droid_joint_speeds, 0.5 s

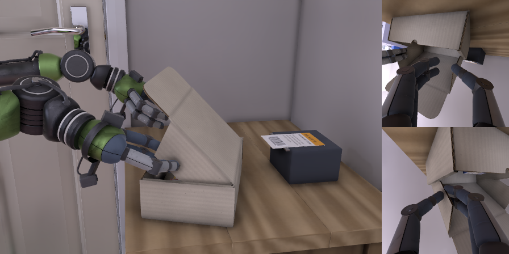R joints -34 -16 109 -69 -76 -26, 512 -125 107, 90 5 -43, -6 100 0, 0, tips 0 -10 143, 12 6 146, -12 4 143. L joints -3 -15 110 10 -29 -111, 544 91 115, 56 -72 -41, 74 65 -14, 22, tips 0 20 146, 12 -19 147, -12 -19 147. Torso joints 593. Base. Camera 404 -716 377, 22 92 -33, 97 -24 0

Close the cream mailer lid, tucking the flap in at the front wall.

[0.00, 0.00, 0.00, 0.00, 0.00, 0.00, 1.00, 0.000, 0.000, 0.000, 0.000, 0.000, 0.000, 0.000, 0.000, 0.000, 0.01, -0.08, 0.24, -0.05, -0.46, 0.68, 0.83, 0.000, 0.000, 0.000, 0.000, 0.000, 0.000, 0.000, 0.000, 0.000, 0.000, 0.000, 0.000, 0.000]
